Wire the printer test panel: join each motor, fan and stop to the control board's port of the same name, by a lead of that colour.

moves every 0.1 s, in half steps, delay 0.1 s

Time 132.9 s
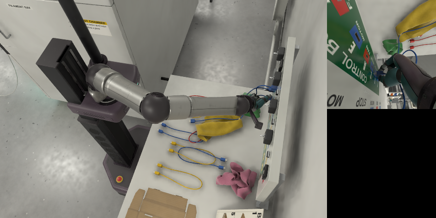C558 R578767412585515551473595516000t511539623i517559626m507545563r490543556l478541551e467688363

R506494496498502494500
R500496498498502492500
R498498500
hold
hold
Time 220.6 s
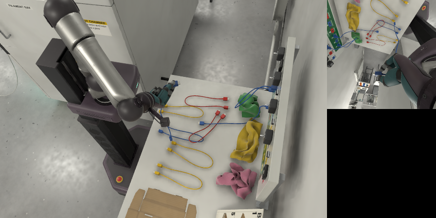C558 R481700396561507579483598505000t513537624i516558625m507545563r490542556l478542551e404625417

R530500583500520500500
R530504583500522500500
R530506583500522500500
R530510581500524500500
R530514579500524500500
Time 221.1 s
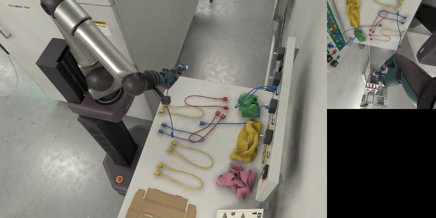C558 R489701414572507569484598507000t513537624i516558625m507545563r490542556l478542551e396627432

R533524576500524500500e470512543
R539536566500524500500
R554554540500524500500
R573568513500522500500
R591578482500520500500
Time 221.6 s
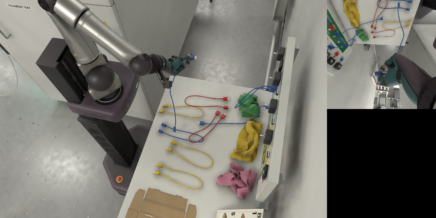C558 R499708428583507555485598510000t513537624i516558625m507545563r490542556l478542551e396627431

R602584459500518500500
R601592438500518500500
R595602424500514502500
R586612412500510502500
R578620407
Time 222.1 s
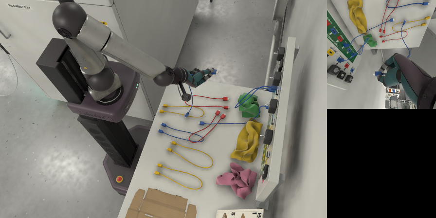C558 R520727417589507545487598512000t513537624i516558625m507545563r490542556l478542551e421631394

R572628411
R568632419
R573632433
R580626452
R591602480
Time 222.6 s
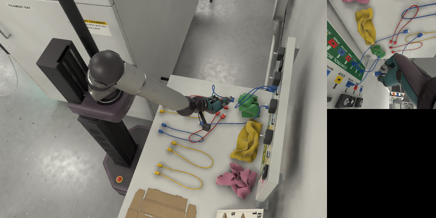C558 R537754400590507544486598513000t513537624i516558625m507545563r490542556l478542551e444654368

R596572512
R600540544
R599520564
R595508570
R585504564
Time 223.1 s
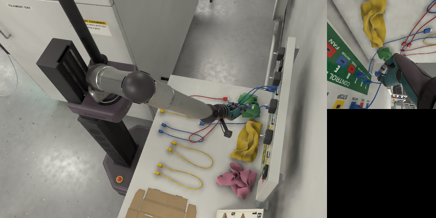C558 R560767408590507544486598512000t513537624i516558625m507545563r490542556l478542551e462667372

R566500543
R545498524
R522496507
hold
R500498498
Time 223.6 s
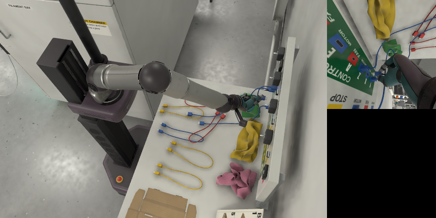C558 R570767414590507543486598512000t513537624i516558625m507545563r490542556l478542551e469669380

hold
hold
hold
R510498498498498498500
R520496497496496498500
R526496495
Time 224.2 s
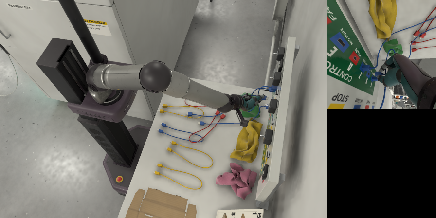C558 R572767413589507544487598511000t513537624i516558625m507545563r490542556l478542551e470670381

R522496495
R516498493
R510498494
R506498494
hold
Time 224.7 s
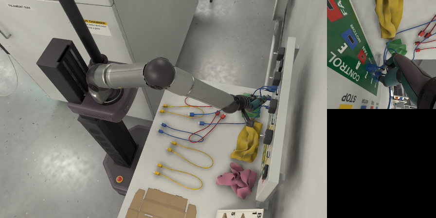C558 R576767412589507545487599510000t513537624i516558625m507545563r490542556l478542551e472671384

hold
hold
R500498498500500498500
hold
hold
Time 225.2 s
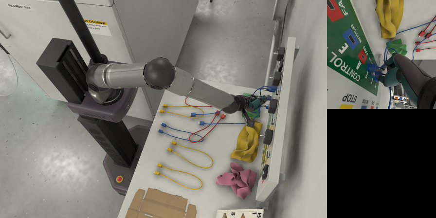C558 R576767412589507545487599510000t512537624i516558625m507545563r490542556l478542551e472671383

hold
R504494498502500502500
R506492496502500504500
R510492496502500504500
R512492495500500504500
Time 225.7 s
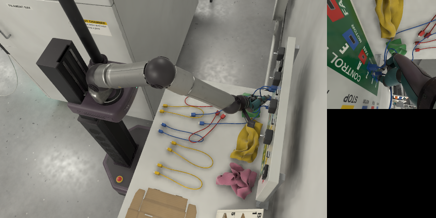C558 R576767412589508546485598511000t512537624i516558625m507545563r490542556l478542551e473670386

R514492493
R514492495
R516492493500502500500
R514492493502502500500
R512492495
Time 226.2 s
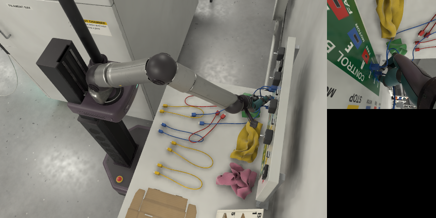C558 R578767411588510546483598511000t511538623i516559625m507545563r490542556l478542551e474670388

R510494496
R504496498498502496500
R500498500498502494500
R500498500498502494500
Rt507520492i504477490r500501500
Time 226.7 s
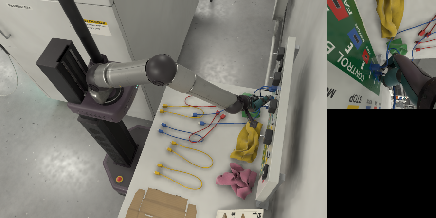C558 R578767412589509545485598511000t512538623i516558625m507545563r490542556l478542551e473671387

hold
hold
hold
R498498500500500500500
hold
hold
